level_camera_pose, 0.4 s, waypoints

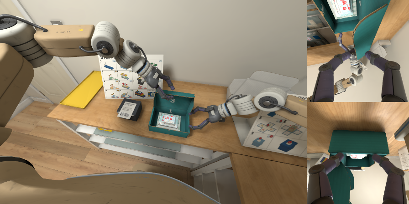R 206 491 285, -66 73 14, -21 0 -98, 65, tips 0 -41 146, 0 41 146. L 82 327 331, 70 71 -3, 20 -16 97, 32, tips 0 25 146, 0 -24 147. Base. Head 12 50. Camera 573, 0 77 64, 100 0 0
R552623321434573514479500402065t500500500i500500500 L520582333570571497520484597032t500500500i500500500 B500500500 E500500

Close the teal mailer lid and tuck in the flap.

R552625321434574514479500402069t500496500i500499501 L523581342563577491520494598047t500507500i500493500
